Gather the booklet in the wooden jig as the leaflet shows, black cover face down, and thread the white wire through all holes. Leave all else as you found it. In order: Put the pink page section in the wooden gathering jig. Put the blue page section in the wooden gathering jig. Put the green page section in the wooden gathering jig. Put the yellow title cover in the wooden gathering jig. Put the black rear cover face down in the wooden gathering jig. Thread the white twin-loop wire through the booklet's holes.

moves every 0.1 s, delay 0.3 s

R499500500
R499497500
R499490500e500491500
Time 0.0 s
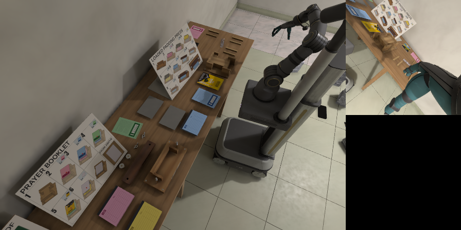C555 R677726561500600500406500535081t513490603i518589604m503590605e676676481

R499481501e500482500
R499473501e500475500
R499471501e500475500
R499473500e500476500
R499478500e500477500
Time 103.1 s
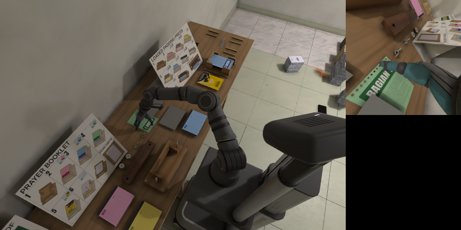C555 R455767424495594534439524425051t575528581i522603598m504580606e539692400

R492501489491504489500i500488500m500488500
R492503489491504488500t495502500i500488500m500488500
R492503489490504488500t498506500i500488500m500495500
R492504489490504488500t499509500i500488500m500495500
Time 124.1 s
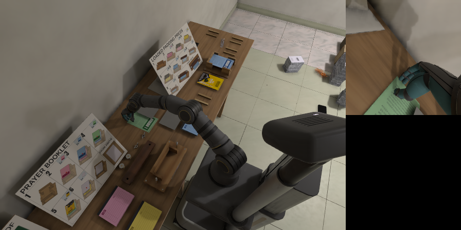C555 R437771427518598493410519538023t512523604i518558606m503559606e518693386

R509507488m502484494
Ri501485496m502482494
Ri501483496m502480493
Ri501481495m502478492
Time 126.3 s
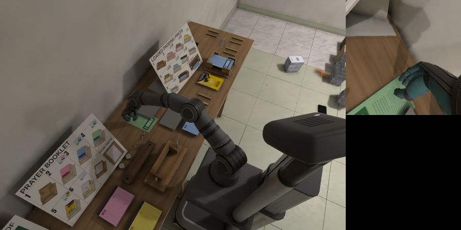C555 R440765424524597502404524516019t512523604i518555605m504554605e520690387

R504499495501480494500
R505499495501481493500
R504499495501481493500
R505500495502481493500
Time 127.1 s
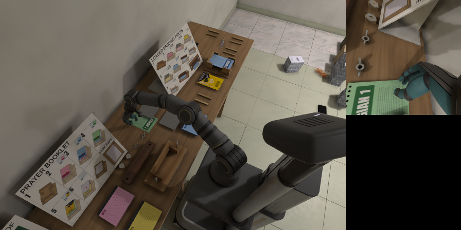C555 R444765421535591521413540471020t512523604i518555605m504555605e517696387

R505499495502481493500
R505499495501481494500
R505499495501481493500
R505500495501481493500
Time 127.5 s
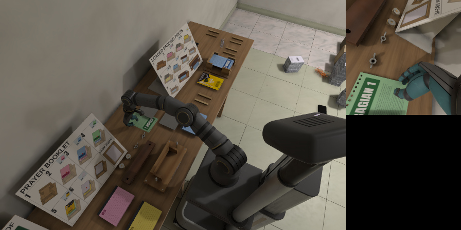C555 R445765419536588532427548451020t512523604i518555605m504555605e515698386

R505500494502481493500
R506502494502481494500
R506504495501482494500
R504509497501487496500
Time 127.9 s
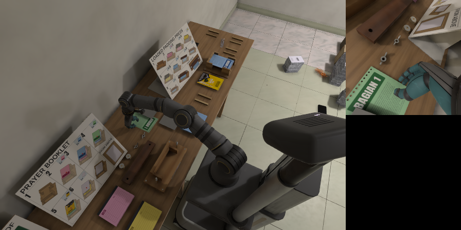C555 R447765417534584542446554436020t512523604i518555605m504555605e513699384

R502515499500493497500
R501513500500498499500
hold
hold
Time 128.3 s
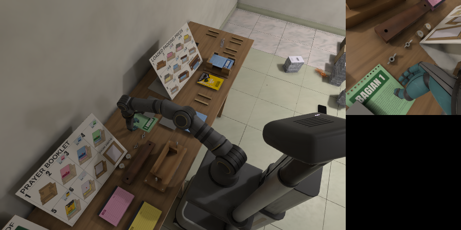C555 R449767416530581550464558427020t512523604i518555605m504555605e512699383

hold
R506499498497506503500
R512498495494513507500
R516498494492517509500
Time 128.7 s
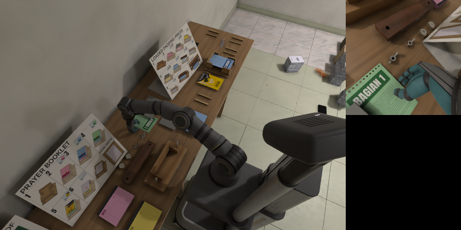C555 R449770416530581550464558427020t512523604i518555605m504555605e512701383

R516498493491518510500
R516498493490518509500e530481515
R516499493491517509500
R513501495492514507500
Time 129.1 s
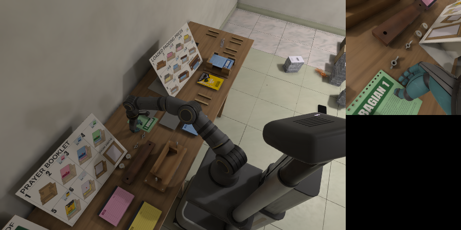C555 R453769414530587540449550430020t512523604i518555605m504555605e518695387

R509504497495510505500
R505504499497505503500
hold
hold
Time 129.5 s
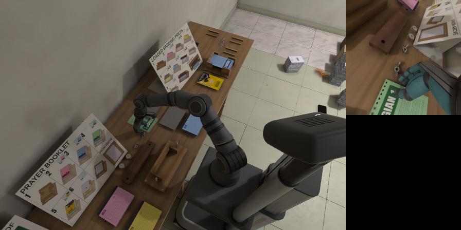C555 R458770411527593524431536438020t512523604i518555605m504555605e528688391

hold
R500501500
hold
R501501501
R501501502
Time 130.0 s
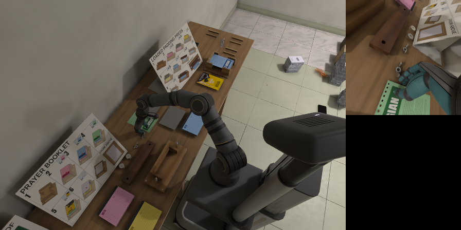C555 R459771411526594522428534439020t512523604i518555605m504555605e530687392

R501500503
R501500503
hold
hold
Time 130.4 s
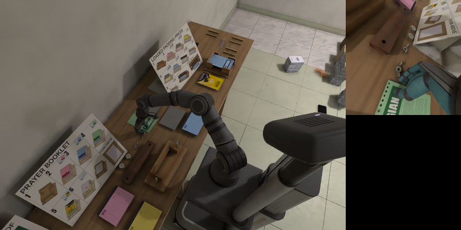C555 R459771411526594522428534439019t512523604i518555605m504555605e530687393

R501500501m499499500
hold
hold
R500500501502500498500m500498500
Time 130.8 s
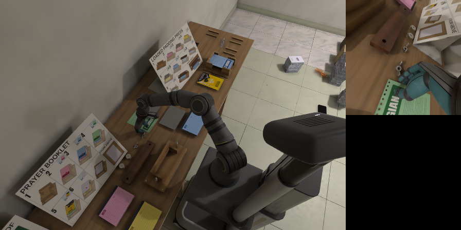C555 R459771412526594522428534439020t512523604i518555605m503556605e530688393

R499499501504500495500
R499498500505500494500m500497500
R499498501505500494500
R500498501503500496500
Rm500496499
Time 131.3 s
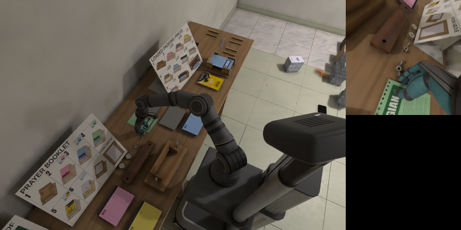C555 R459771412529592525430538440020t512523604i518555605m503557606e529687392

hold
Rm500495498
hold
Rm500494498
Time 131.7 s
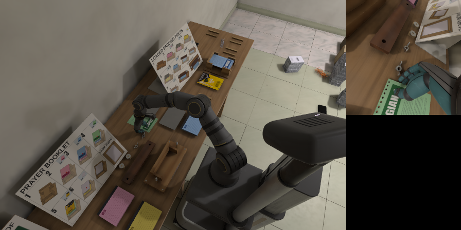C555 R459770412533590528432543441021t512523604i518555605m503557606e527687390

R500499501
R500498501501501499500m500493497
hold
R500497501501500499500
Rm500492496
R500497500501500500500
Rm500491496
Rm500490496
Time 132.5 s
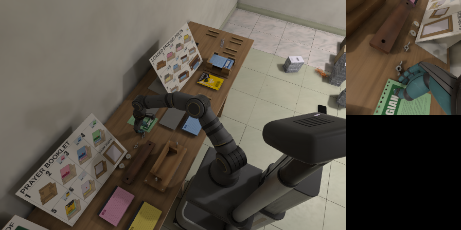C555 R459770412535589528432545442021t512523604i518555605m503558606e526687390

hold
Rm501489495
R500497501502500499500
R500496501503500497500m501488494
R500495501504500496500
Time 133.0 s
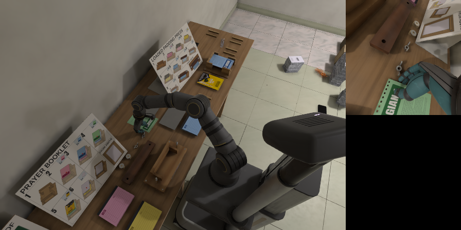C555 R459770412535589529432546442021t512523604i518555605m503558606e526687389

R500495501504500496500m500486494
hold
Rm499484493
Rm499483492
